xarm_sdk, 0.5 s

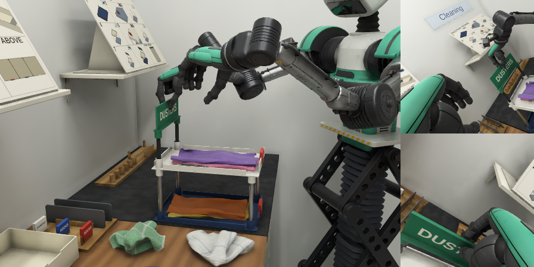R 613 -108 336, 13 -7 -99, 81 -57 14, 0, tips 14 39 123, 23 51 125, 6 53 124, -10 43 56, -22 42 51. L 608 248 430, 19 -51 -84, -31 78 -54, 31, tips 15 -24 124, 21 -69 126, 4 -70 125, -13 -71 122, -28 -73 109. Base. Camera 851 1074 556, -27 -93 -25, -96 28 0
right.set_servo_cartesian([613.0, -108.4, 336.3, 171.8, -1.0, 55.2])
right.set_gripper_position(0)
right.move_thumb(13.7, 39.2, 123.2)
right.move_index(23.4, 51.4, 125.4)
right.move_middle(6.5, 53.2, 124.4)
right.move_ring(-10.2, 42.9, 55.9)
right.move_little(-22.4, 41.6, 50.6)
left.set_servo_cartesian([607.9, 248.2, 429.7, -147.2, -0.4, -158.7])
left.set_gripper_position(277)
left.move_thumb(15.0, -23.6, 124.4)
left.move_index(20.9, -69.4, 125.6)
left.move_middle(3.9, -70.2, 125.4)
left.move_ring(-12.6, -70.6, 121.6)
left.move_little(-27.8, -72.6, 109.5)
base.move(0.0, 0.0, 0.0)

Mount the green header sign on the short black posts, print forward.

right.set_servo_cartesian([614.5, -109.9, 310.5, 172.8, 0.0, 55.2])
right.set_gripper_position(2)
right.move_thumb(21.2, 77.1, 101.5)
right.move_index(18.1, 30.8, 115.0)
right.move_middle(4.3, 33.7, 112.7)
right.move_ring(-10.4, 43.1, 56.2)
right.move_little(-22.1, 41.6, 50.5)
left.set_servo_cartesian([611.5, 247.5, 428.0, -147.3, -0.5, -158.7])
left.set_gripper_position(273)
left.move_thumb(15.1, -23.6, 124.5)
left.move_middle(3.9, -70.2, 125.5)
left.move_little(-27.8, -72.4, 109.5)
base.move(-0.2, 0.0, 0.0)
